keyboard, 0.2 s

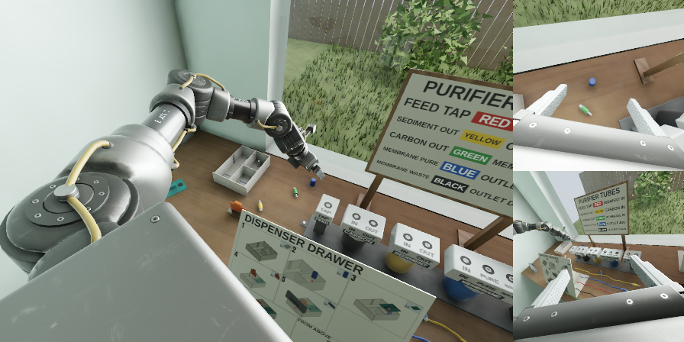R 579 277 -158, -10 35 93, 99 10 7, 110. L 193 590 608, 48 83 28, 54 -2 -84, 110. Base. Head 46 45. Camera 739, 0 71 70, 100 0 0

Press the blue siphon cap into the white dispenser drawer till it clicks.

L> a10 f11 w3 i1 q1 j1
